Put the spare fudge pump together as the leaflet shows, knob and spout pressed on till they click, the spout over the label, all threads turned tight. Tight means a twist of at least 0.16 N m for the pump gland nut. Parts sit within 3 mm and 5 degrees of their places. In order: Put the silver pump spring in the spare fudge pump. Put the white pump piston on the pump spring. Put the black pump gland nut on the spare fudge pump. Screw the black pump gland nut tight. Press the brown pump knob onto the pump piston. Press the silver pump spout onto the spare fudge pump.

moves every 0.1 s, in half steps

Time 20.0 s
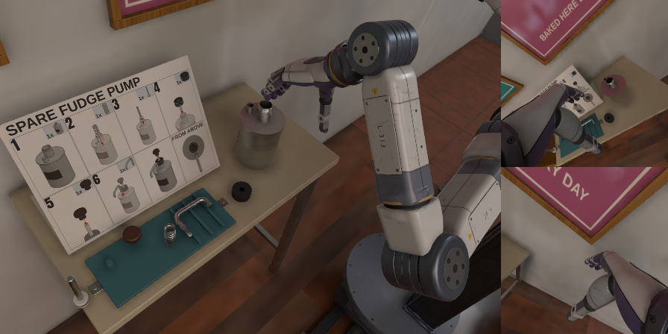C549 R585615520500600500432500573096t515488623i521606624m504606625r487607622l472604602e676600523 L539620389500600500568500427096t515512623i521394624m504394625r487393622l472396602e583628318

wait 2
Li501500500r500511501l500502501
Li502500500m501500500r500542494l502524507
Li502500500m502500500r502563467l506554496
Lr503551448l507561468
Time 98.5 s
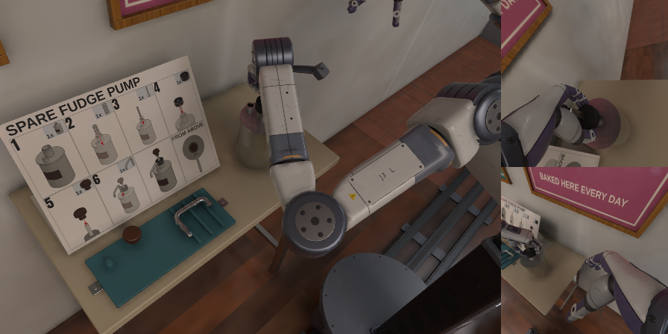C549 R592615478481589458417508555096t515488623i521606624m504606625r487607622l472604602e694611497 L530655432500600499502499400052t515487625i524420625m506420625r490460566l478461560e542632333

L500500500499392502500
L499500502500392500500
L499500502500390500500e468466521
L497500500499406502500
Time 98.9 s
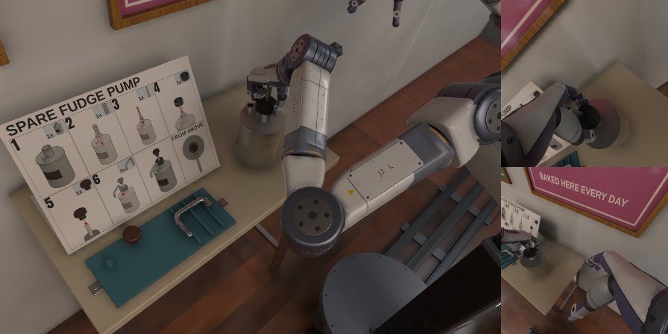C549 R592615478481589458417508555096t515488623i521606624m504606625r487607622l472604602e694611497 L530655432501600500571500429052t515487625i524420625m506420625r490460566l478461560e541631333

L497500500499448502500
L500500500499482502500
hold
hold
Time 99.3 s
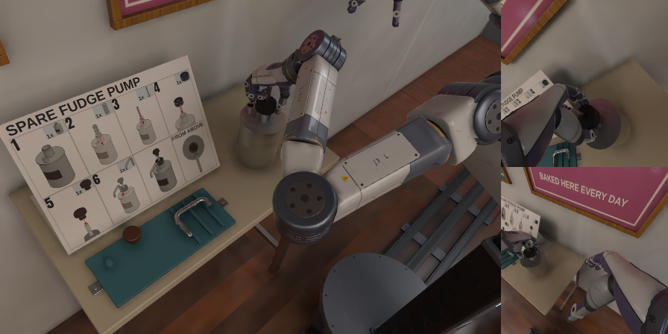C549 R592615478481589458417508555096t515488623i521606624m504606625r487607622l472604602e694611497 L529655432500600500580500441052t515487625i524420625m506420625r490460566l478461560e537627337

Lt500496500i500504500m500504500
Lt500495500i500505500m500505500
Lt500495500i500505500m500505500
Lt500500499i500505500m500505500
Li499500500m500501500
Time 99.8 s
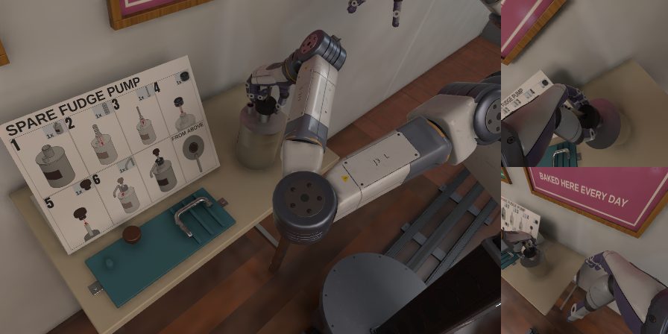C549 R592615478481589458417508555096t515488623i521606624m504606625r487607622l472604602e694611497 L529655432500600500580500440045t515485624i524425626m506425626r490460566l478461560e537627337

Lt500489498i499505499m500504498r500500499l501500499
Lt501476496i499510498m500509497r500500497l501500497
Lt503467492i499515497m500514496
Lr500500497l501500497
L497504500t503468491i498517496m499516495r500500497l501499497
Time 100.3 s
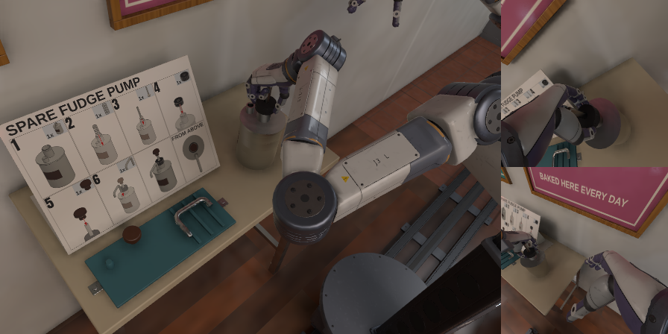C549 R592615478481589458417508555096t515488623i521606624m504606625r487607622l472604602e694611497 L530655432500600500580500440042t515482624i524426625m507426625r490460563l479461557e537627337

L497510500501504498500
L500512500500536497500m499515495r500500497l500500498e521514473
L500512500498576499500r500499497l500500498e535524462
L500512500498600499500e534524463
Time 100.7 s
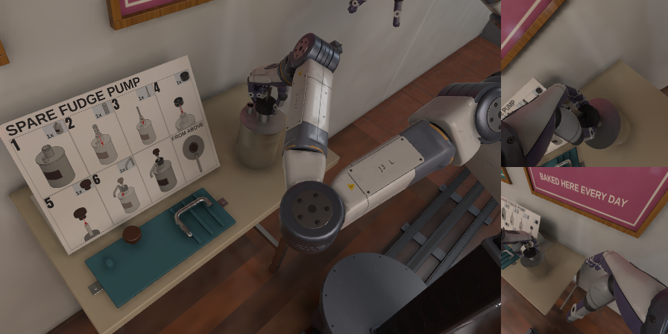C549 R592615478481589458417508555096t515488623i521606624m504606625r487607622l472604602e694610497 L530655432500600499563499422041t515482624i523426625m505426625r490460559l479460554e541629333

L500512500501606498500e522516479
L500512500501608498500m500514496r500499498l500499498
L500512500501610498500
L500512500501612498500
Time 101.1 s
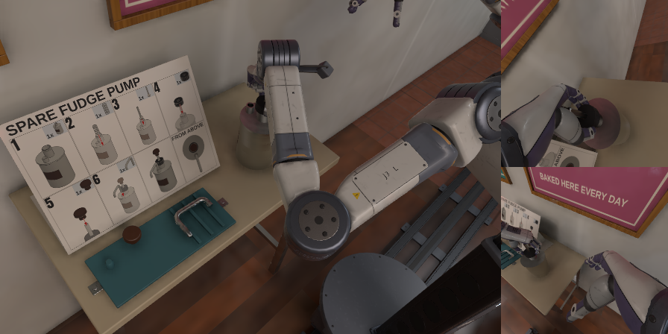C549 R592615478481589458417508555096t515488623i521606624m504606625r487607622l472604602e694611497 L530655432500600499493499400041t515483624i523426625m505427625r490459557l478459552e541629332

L501512498501616498500t502468491r500499499l500499499
L501512498498618499500
L501512498498618499500
L501510498500618497500
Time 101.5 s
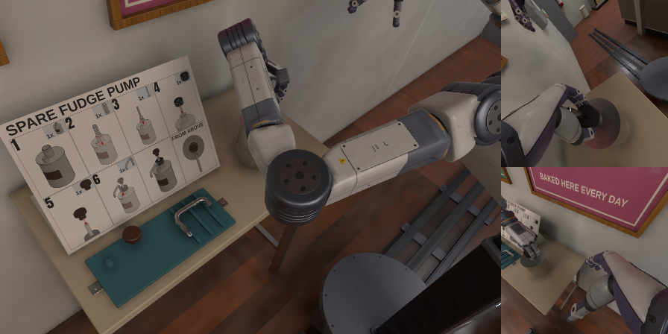C549 R592615478481589458417508555096t515488623i521606624m504606625r487607622l472604602e694611497 L530655432499600500422499437041t515483624i523426625m505427625r490458556l478459551e532617343

L500510497500618497500
L500510497500618500500e467362607
L500510497500616500500
L501512498500606497500
